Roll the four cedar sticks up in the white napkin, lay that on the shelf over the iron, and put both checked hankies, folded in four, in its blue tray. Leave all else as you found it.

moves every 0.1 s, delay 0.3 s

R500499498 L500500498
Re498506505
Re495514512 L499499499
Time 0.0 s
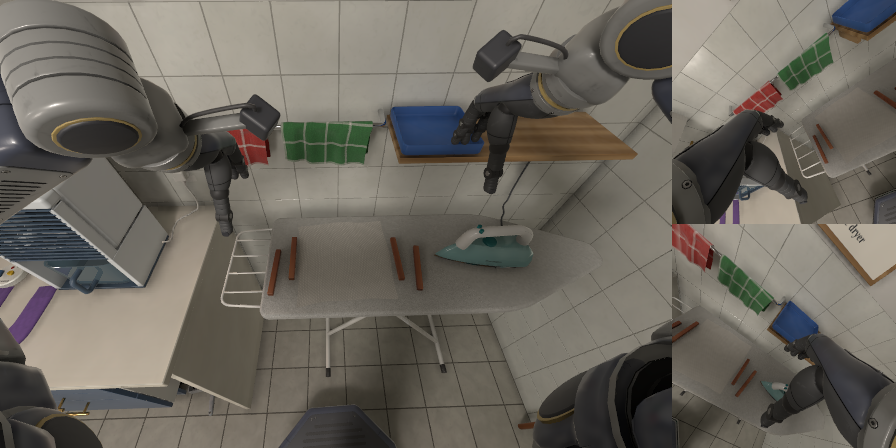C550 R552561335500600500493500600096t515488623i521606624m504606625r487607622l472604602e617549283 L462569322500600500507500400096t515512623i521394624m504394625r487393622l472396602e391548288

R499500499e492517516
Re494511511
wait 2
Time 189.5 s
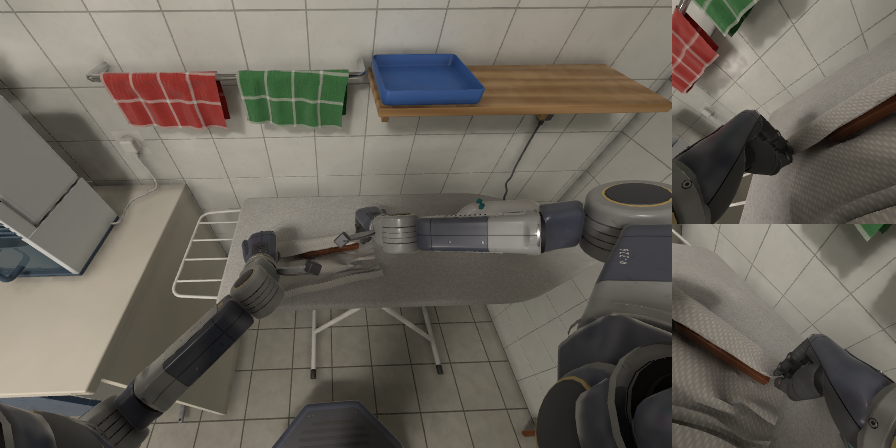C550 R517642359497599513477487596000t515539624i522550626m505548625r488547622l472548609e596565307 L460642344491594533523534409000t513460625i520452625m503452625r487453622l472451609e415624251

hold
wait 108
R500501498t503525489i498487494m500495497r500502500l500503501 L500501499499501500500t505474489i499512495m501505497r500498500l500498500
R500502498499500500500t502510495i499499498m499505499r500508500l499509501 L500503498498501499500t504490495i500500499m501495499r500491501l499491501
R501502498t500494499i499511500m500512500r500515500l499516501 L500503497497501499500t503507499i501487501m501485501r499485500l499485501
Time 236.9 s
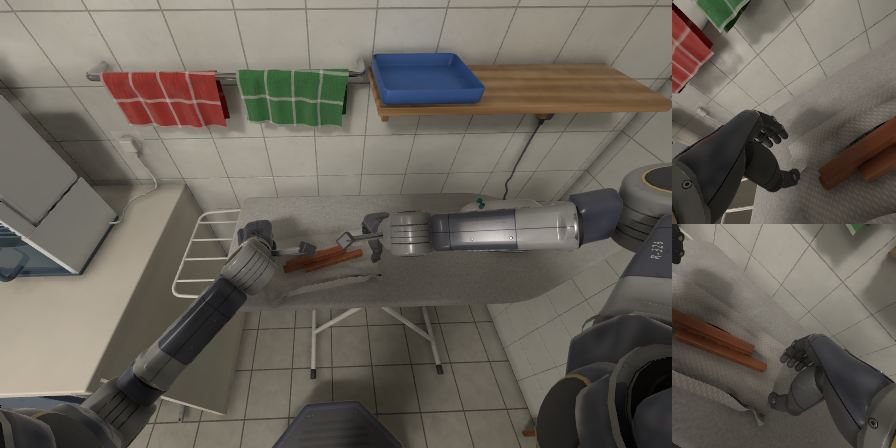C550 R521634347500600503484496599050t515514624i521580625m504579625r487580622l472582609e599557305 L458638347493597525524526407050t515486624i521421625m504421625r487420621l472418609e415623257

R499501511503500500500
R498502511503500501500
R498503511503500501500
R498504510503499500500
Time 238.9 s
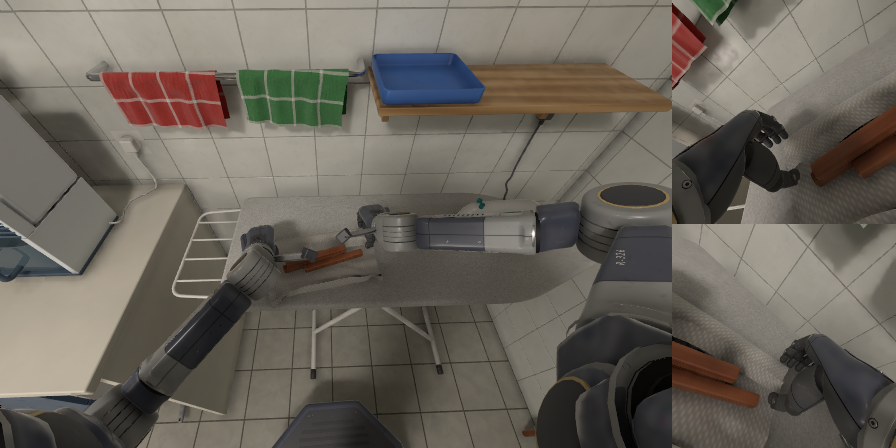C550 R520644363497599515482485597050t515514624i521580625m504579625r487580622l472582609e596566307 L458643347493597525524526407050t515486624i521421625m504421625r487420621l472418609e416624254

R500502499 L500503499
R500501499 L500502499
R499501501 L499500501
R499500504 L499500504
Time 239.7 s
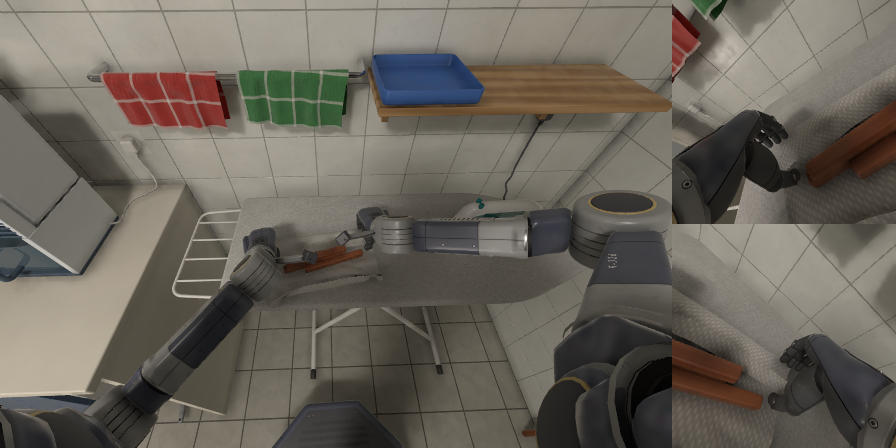C550 R519647364497599515482485597051t515514624i521580625m504579625r487580622l472582609e595569307 L458646349493597525524526406050t515486624i521421625m504421625r487420621l472418609e416624254

R499500507 L498500507
R499500507 L498500507
R499500506t500502500 L498500506t500499501
R499500507 L498500506
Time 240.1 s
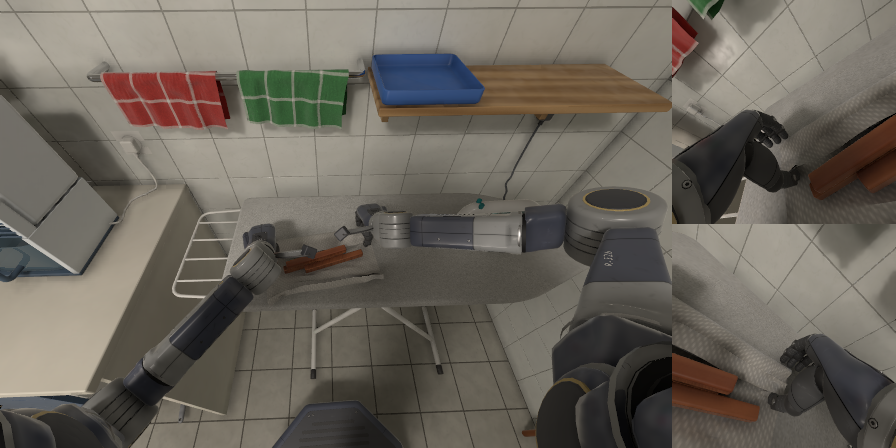C550 R519647367497599515482485597051t515513624i521580625m504579625r487580622l472582609e593569308 L458646352493597525524526406051t515486624i521421625m504421625r487420621l472418609e416623257

R499500507 L498500506
R499500507 L498501507t500497500
R499500507 L498501507
R499500507 L498501507
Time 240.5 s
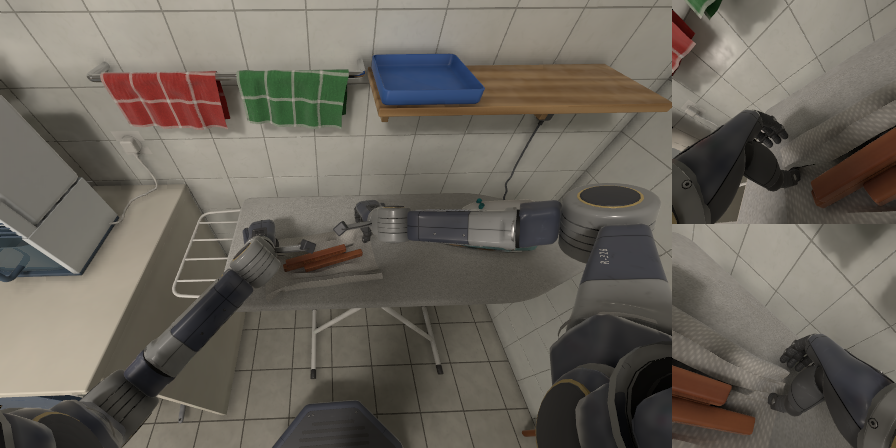C550 R518647371497599515482485597051t515513624i521580625m504579625r487580622l472582609e592569310 L457646355493597525524526406051t515487625i521421625m504421625r487420621l472418609e415622259

R499500507t500503500 L497501507
R499500506t500503501 L498501506
R499500503 Lt500498499
hold
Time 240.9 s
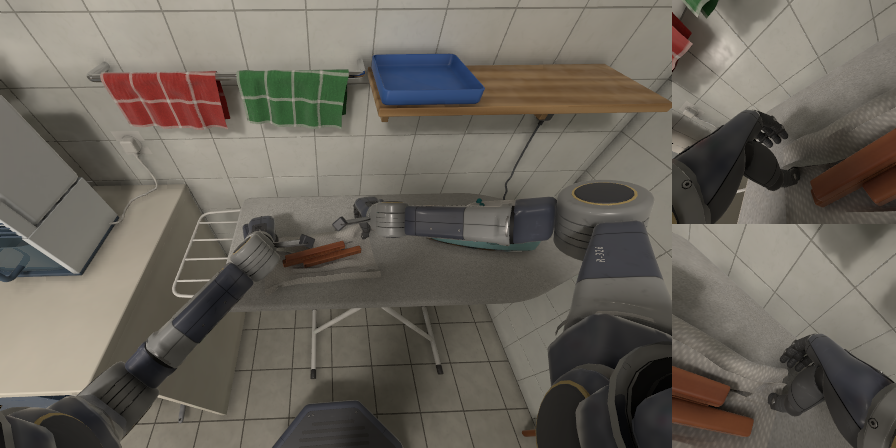C550 R518647374497599515482485597051t515513624i521580625m504579625r487580622l472582609e590568311 L456646358494597525524526406050t515486625i521421625m504421625r487420621l472418609e415621262

R500500500t500503500 Lt500498499
L499500500
Rt500503499
hold
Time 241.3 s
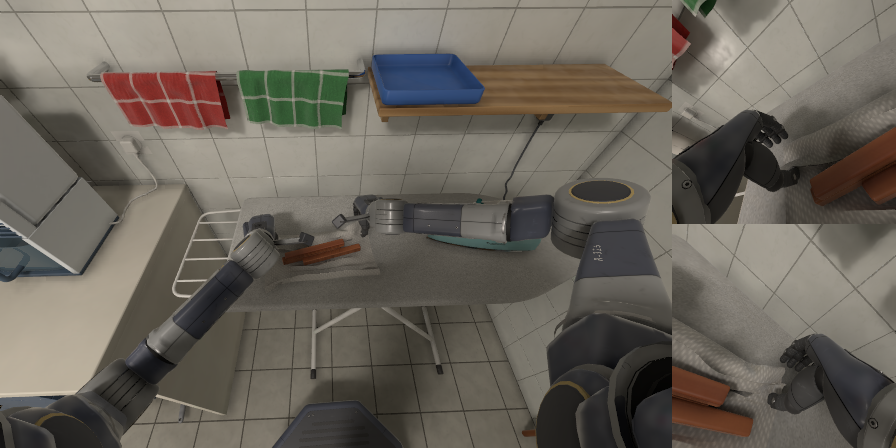C550 R517647375497599515482485597051t515514625i521580625m504579625r487580622l472582609e589568311 L456646359493597525524526406049t515485624i521421625m504421625r487420621l472418609e415621263

hold
Rt500500499 Lt499500501
hold
Rt500499500
R500499498502500500500t500498501 L500500498503500501500t499501500
R500498498504500501500 L500499498506500502500
R500497498505500501500 L500498497506500502500e500503492
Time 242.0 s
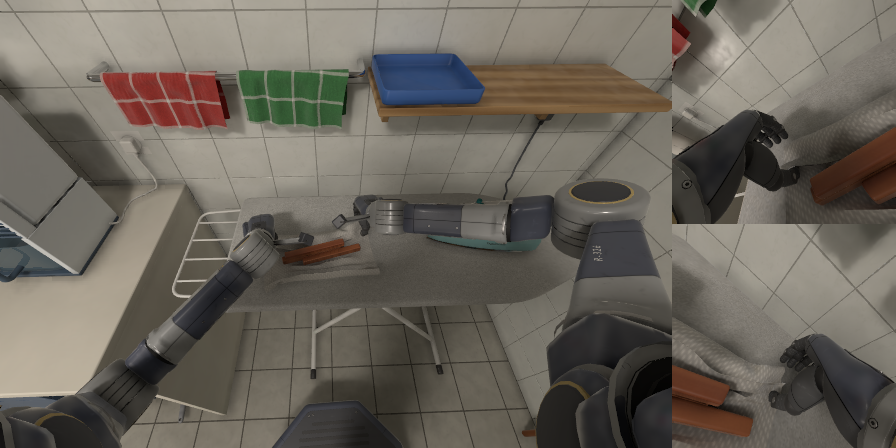C550 R518647375497599515482485597048t515516624i521580625m504579625r487580622l472582609e589568311 L456646359493597525524526406049t515484624i521421625m504421625r487420621l472418609e415621263

R500497498505500501500 L500498497506501502500t499501500
R500497498504500501500 L500498497507501502500
R500497498504500501500 L501498497507500501500
L501498498
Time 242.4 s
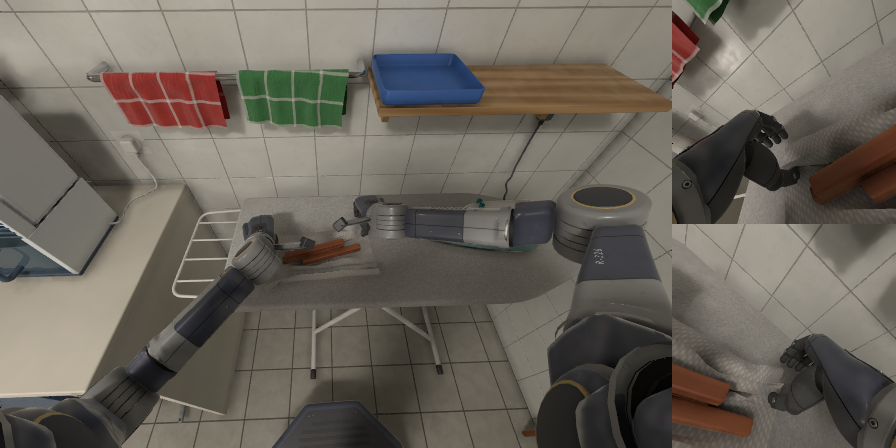C550 R518646375496598520482480596050t515515625i521580625m504579625r487580622l472582609e591570310 L455645359491595531524532408049t515485625i521421625m504421625r487420621l472418609e415622260

R500500499501500500500 L500499499502500501500
Lt501500500
L500500499500500500500
hold
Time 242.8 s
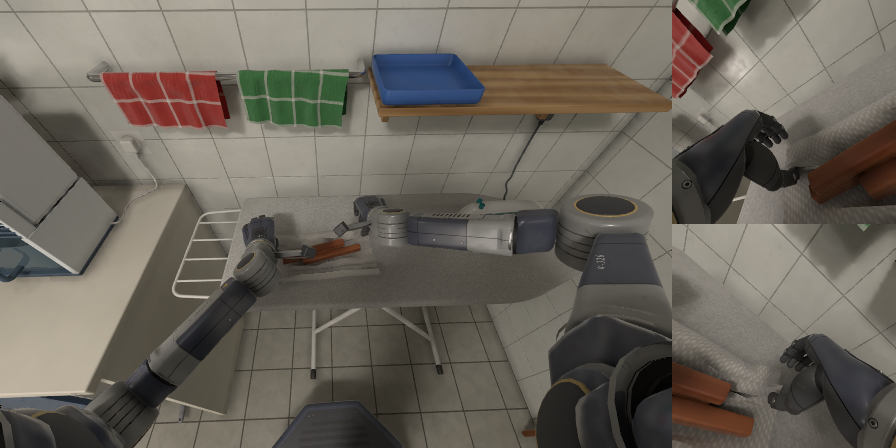C550 R517645375495597525483474595050t515514625i521580625m504579625r487580622l472582609e592572308 L456644359490592539523540411050t514486625i521421625m504421625r487420621l472418609e416624256

hold
R500499497500498500500t500504500i500497500m500497500r500496500l500496500 L501500498500501500500t500497500i500503500m500504500r500503500l500504500
R500499496500495500500t500512500i500488500m500489500r500488500l500488500 L501501497500503500500t500488500i500511500m500512500r500512500l500512500
R500500496500495500500t500512500i500488500m500488500r500488500l500487500 L501501496500503500500t500488500i500512500m500512500l500512500
R499500496500495500500t500512500i500487500m500488500r500488500l500489500 L501501495500503500500t500488500i500511500m500513500r500512500l500512500
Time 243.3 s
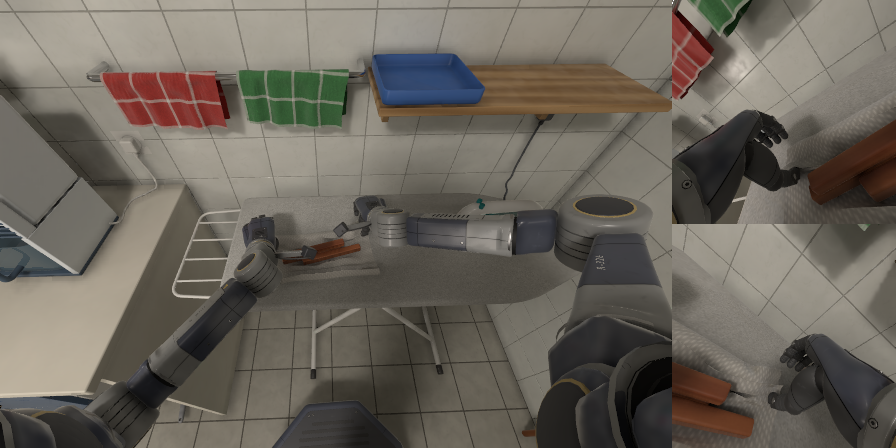C550 R518645375495597525483474595050t515514625i521580625m504579625r487580622l472582609e592573308 L456644359489591539522541412050t515486625i521421625m504421625r487420621l472418609e416624255

R499500495500495500500t500504499i500498500m500499500r500495500l501495500 L501501496500503500500t500496500i500504500m500506500r500505500l500505500
R500501495500495500500t501513496i500493498m500497499r500495500l501495500 L500501496500503500500t500496500i500504500m500504500r500505500l500504500
R501501496500494500500t500502499i500497499m500499500r500496500 L500500496500503500500t500498499i500501500r500506500l500506500
R500500496500494500500t501511497i500492498m500495499r500495500l500496500 L501500496500503500500t501489497i500505499m500504499r500506500
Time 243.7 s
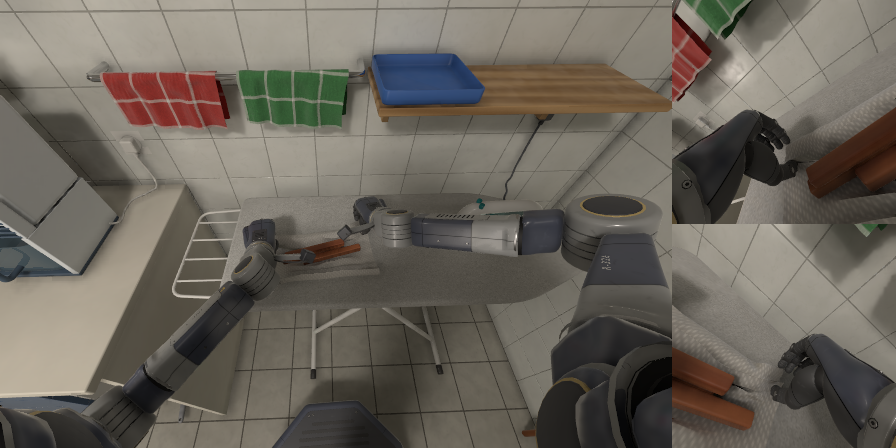C550 R517645374493597525476474594025t515527625i521567626m504567625r487567622l472568609e594571307 L456645358491591540518541411025t515474625i521433625m504434626r487433622l472431609e416624253

R500500496500495500500t501517494i500490497m500494498 L501501496500503500500t500496499i500501500m500502499r500503500
R500500496500495500500t502521491i500488496m501493497l500498500 L501501496500503499500t501489497i500505498m500503498r500502500l501502500
R501500496500495500500t501512495i500493498m500495499r500498500l500498500 L500501496500503500500t499502501i500499500m500501500r501500500l501500500
R501500496500495500500t501503499i499496499m500498500l500498500e503502497 L500501497499503500500t500495499i500503500m500502500r500502500l500502500
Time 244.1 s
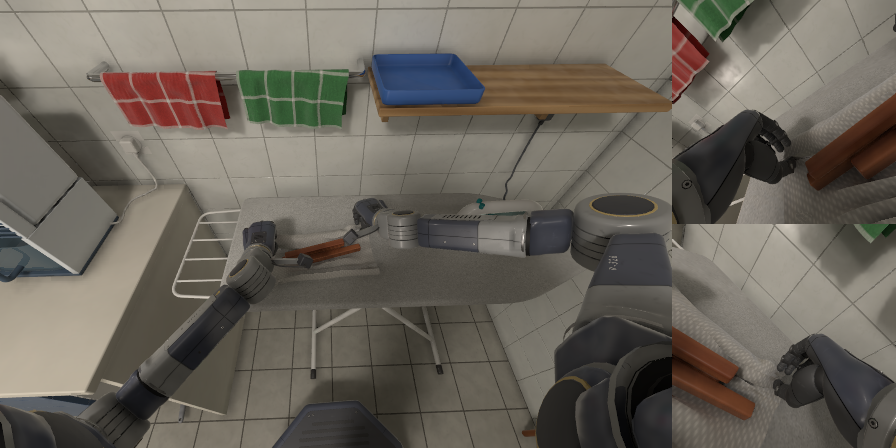C550 R517646372491597524468474591013t516534623i521561624m504564625r487561622l473563609e596570306 L457645356493591540514541410016t516468624i521437625m504438625r487440622l472438609e414624251

R500500498498497499500t500499502i499497500m500501501r500498500l500498500e500500500 L500500499496502499500t499505501i500497501m500498501r500501500l500501500
R499500500495499498500t500496502i500498500m500501501r500497500l500497500 L499500500491500499500t499505502i500499501m500497501r500496500l500496500
R499500501494500498500t500495503i500499501 L499500501489500499500t499506502
R499500501495500498500t500495502i500500501m500501501r500498500l500498500 L499500502489500499500t500503501
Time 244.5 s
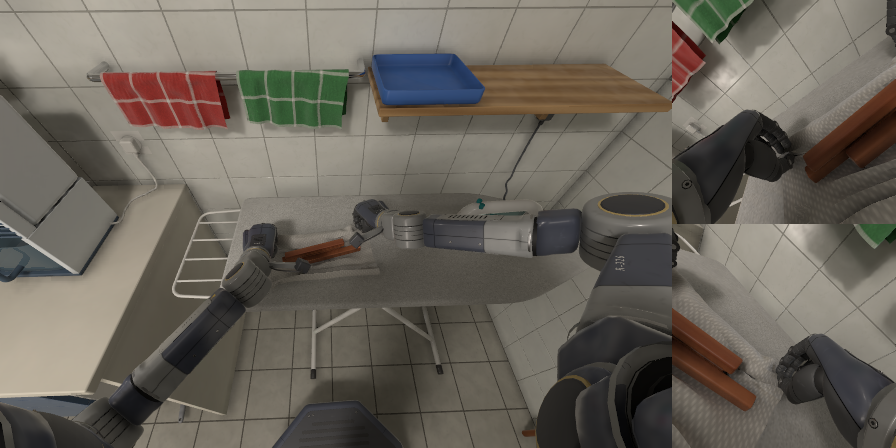C550 R518646371490597523461475588000t516547619i521556623m504557623r487558622l473560609e598569305 L457646355495592540510540409008t516463623i521439624m504441625r488442622l473440609e413623250

R499500500495500497500t499488503i500507501m500504501r500508500l500507500 L500500502489500499500e493488524
R499499499495500497500m500504501r500508500l500507500 L500500501489500499500
R500499499497500498500l500507500 L500500500493500499500
hold
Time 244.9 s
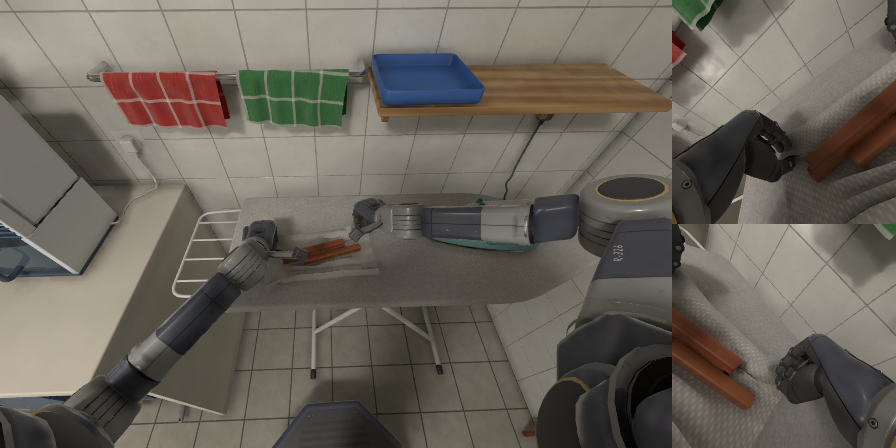C550 R517647371492598515459483590001t516541622i521555624m504559624r487555622l472557609e594563308 L457647355497597525511526404015t515468625i521438625m504438625r488438622l472436609e410620258

Rl500501500
Lt500498500i500502500m500502500r500502500l500502500
R500498499500501500500 Lt500494500i500505500m500505500r500505500l500505500
R500496499500502500500 Li500505500m500505500r500505500l500505500
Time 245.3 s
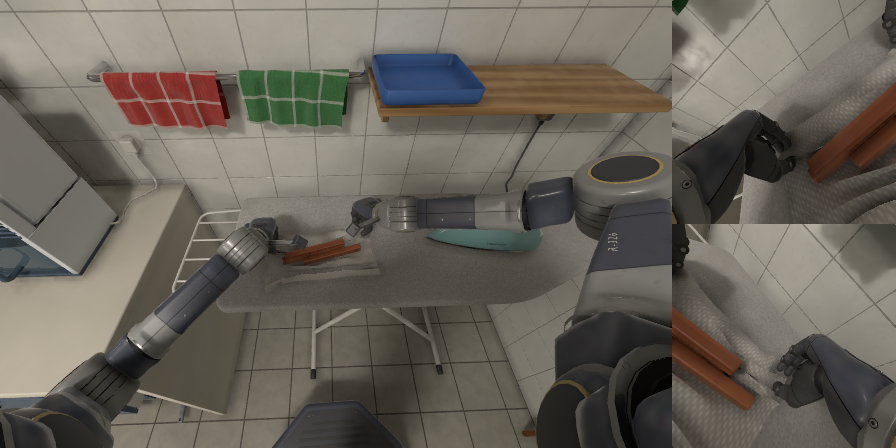C550 R517647371495599511459488590016t515531624i521562625m504562625r487563622l472565609e591558311 L457647355498599515511515402015t515468624i521438625m504438625r488438622l472436609e409617264

R500495498499503500500 L500500500t500495500i500506500m500505500r500505500l500505500
R500495498499504500500 Lt500495500i500506500m500505500r500505500l500505500
R500494498500504500500 L500500499t500495500i500506500m500506500r500505500l500505500
R500493498500504500500 Lt500495500i500506499m500506500r500505500l500506500
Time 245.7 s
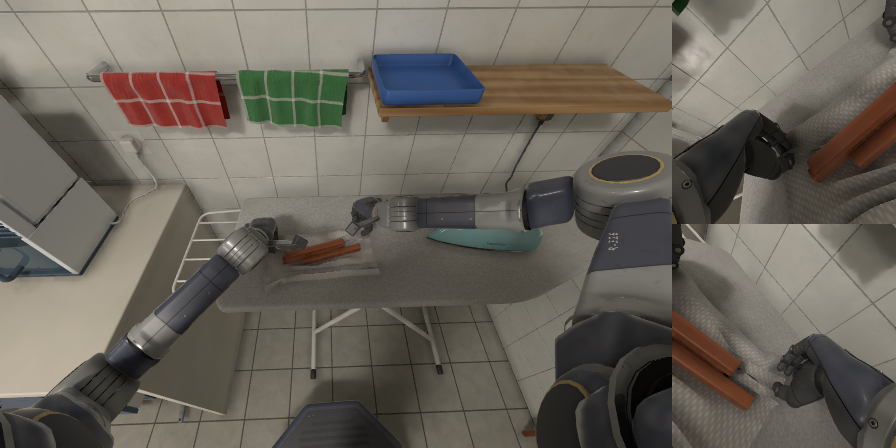C550 R517646371495599511460488591017t515531624i521562625m504562625r487563622l472565609e591557311 L457647355498599515511515402007t515464625i521442626m504442626r488442622l472440609e409617264

R500493499499504499500 Lt500494499i500507498m500506499r500505500l500506500
R500494499499504499500 Lt500493499m500505499r500505500
R500495499499504500500 Lt500495498i499504499m500502499
R500496498499503500500 Lt501483494i499510496m501505497
